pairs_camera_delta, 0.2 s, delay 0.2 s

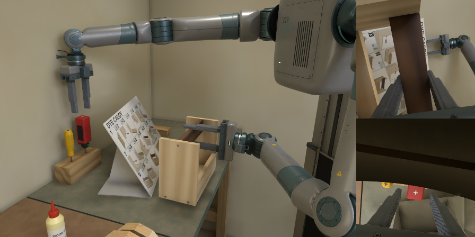R -381 -43 1053, -1 95 30, 34 -28 90, 62. L 34 56 945, -93 -12 34, 2 -96 -29, 50. Base. Camera 538, 0 -95 -30

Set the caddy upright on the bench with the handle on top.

R: position x=+0 y=+0 z=+0 | L: position x=+0 y=+10 z=+1 rotation rx=+0.8 ry=-0.2 rz=-0.2 grip=-10 | base forward=+0 left=+0 turn_left=+0.0
